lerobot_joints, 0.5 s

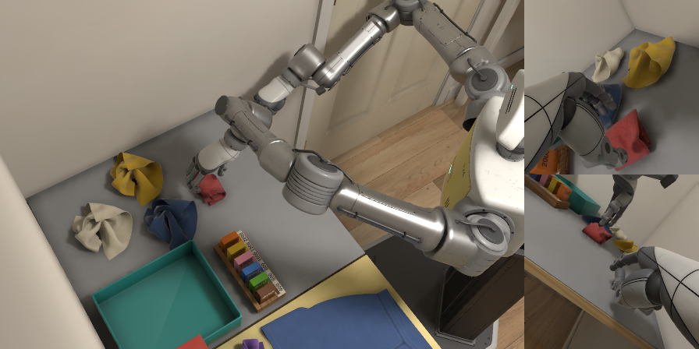R joints 60 67 -77 113 57 -17 23, 661 -157 15, 21 28 -94, 56 75 34, 0, tips 27 86 101, 32 119 131, 5 44 71, -10 41 63. L joints 107 29 -111 67 -100 76 -72, 747 98 72, 6 7 -100, -69 -72 -9, 64, tips 12 -11 134, 25 -91 135, 6 -91 135, -11 -91 131. Torso joints 577. Base. Camera 452 919 1504, 9 -52 -85, -96 -26 6
{"right_j1.pos": 60.2, "right_j2.pos": 67.1, "right_j3.pos": -76.9, "right_j4.pos": 113.2, "right_j5.pos": 56.9, "right_j6.pos": -17.1, "right_j7.pos": 23.0, "right_grip.pos": 0, "right_thumb_x.pos": 27.3, "right_thumb_y.pos": 85.7, "right_thumb_z.pos": 101.5, "right_index_x.pos": 31.5, "right_index_y.pos": 118.7, "right_index_z.pos": 131.1, "right_middle_x.pos": 5.4, "right_middle_y.pos": 43.6, "right_middle_z.pos": 70.5, "right_ring_x.pos": -10.4, "right_ring_y.pos": 40.9, "right_ring_z.pos": 63.2, "left_j1.pos": 106.5, "left_j2.pos": 29.1, "left_j3.pos": -111.2, "left_j4.pos": 67.2, "left_j5.pos": -100.0, "left_j6.pos": 76.0, "left_j7.pos": -72.1, "left_grip.pos": 62, "left_thumb_x.pos": 12.1, "left_thumb_y.pos": -10.9, "left_thumb_z.pos": 133.8, "left_index_x.pos": 25.3, "left_index_y.pos": -90.7, "left_index_z.pos": 135.5, "left_middle_x.pos": 6.2, "left_middle_y.pos": -91.2, "left_middle_z.pos": 135.2, "left_ring_x.pos": -11.4, "left_ring_y.pos": -91.1, "left_ring_z.pos": 131.4, "t1.pos": 576.9, "forward.pos": 0.0, "left.pos": 0.0, "turn_left.pos": 0.0}

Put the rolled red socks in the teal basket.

{"right_j1.pos": 60.2, "right_j2.pos": 67.1, "right_j3.pos": -76.9, "right_j4.pos": 113.2, "right_j5.pos": 56.9, "right_j6.pos": -17.1, "right_j7.pos": 23.0, "right_grip.pos": 0, "right_thumb_x.pos": 27.6, "right_thumb_y.pos": 85.8, "right_thumb_z.pos": 102.0, "right_index_x.pos": 31.6, "right_index_y.pos": 118.7, "right_index_z.pos": 131.1, "right_middle_x.pos": 5.8, "right_middle_y.pos": 43.4, "right_middle_z.pos": 70.0, "right_ring_x.pos": -10.4, "right_ring_y.pos": 41.0, "right_ring_z.pos": 63.1, "left_j1.pos": 106.9, "left_j2.pos": 29.1, "left_j3.pos": -110.9, "left_j4.pos": 68.3, "left_j5.pos": -99.7, "left_j6.pos": 76.3, "left_j7.pos": -71.2, "left_grip.pos": 72, "left_thumb_x.pos": 10.8, "left_thumb_y.pos": -4.8, "left_thumb_z.pos": 133.8, "left_index_x.pos": 24.4, "left_index_y.pos": -97.1, "left_index_z.pos": 135.5, "left_middle_x.pos": 6.3, "left_middle_y.pos": -97.4, "left_middle_z.pos": 135.2, "left_ring_x.pos": -11.4, "left_ring_y.pos": -96.8, "left_ring_z.pos": 131.5, "t1.pos": 576.9, "forward.pos": 0.0, "left.pos": 0.0, "turn_left.pos": 0.0}
